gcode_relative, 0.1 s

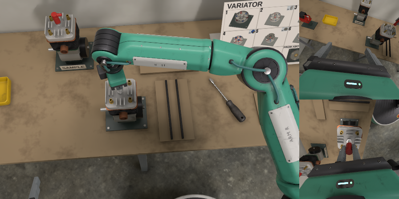R 676 -34 302, -1 -1 -100, -96 29 1, 20. L 546 352 363, 72 -29 -64, -38 -93 -1, 110. Base. Camera 305 87 1113, 31 -20 -93, -55 -83 -1

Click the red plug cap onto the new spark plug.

T1 G91 G1 X0.0 Y0.0 Z-2.5 A0.0 B0.0 C0.0 S0.0
